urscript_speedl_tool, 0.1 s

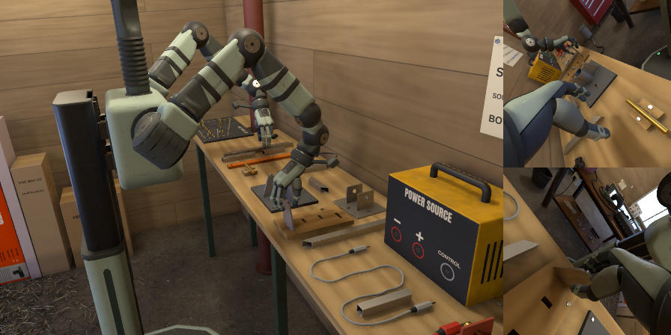R 68 497 965, 0 100 0, -90 0 -44, 28, tips 13 19 105, 19 60 105, 5 60 105, -8 34 56. L 14 446 1366, 0 100 0, -27 0 96, 66, tips 13 0 105, 20 -79 105, 5 -79 106, -8 -34 55. Base. Camera 572, -2 37 93, 100 6 0

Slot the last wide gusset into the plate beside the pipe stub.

speedl(in_tool([0.000, 0.000, 0.000, 0.00, 0.00, 0.00]), a=5) # right
rq_move(166) # right
set_thumb([0.000, 0.000, 0.000]) # right
set_index([0.000, 0.000, 0.000]) # right
set_middle([0.000, 0.000, 0.000]) # right
set_ring([0.000, 0.000, 0.000]) # right
speedl(in_tool([0.000, 0.000, 0.000, 0.00, 0.00, 0.00]), a=5) # left
rq_move(45) # left
set_thumb([0.000, 0.000, 0.000]) # left
set_index([0.000, 0.000, 0.000]) # left
set_middle([0.000, 0.000, 0.000]) # left
set_ring([0.000, 0.000, 0.000]) # left
set_base([0.000, 0.000, 0.00])
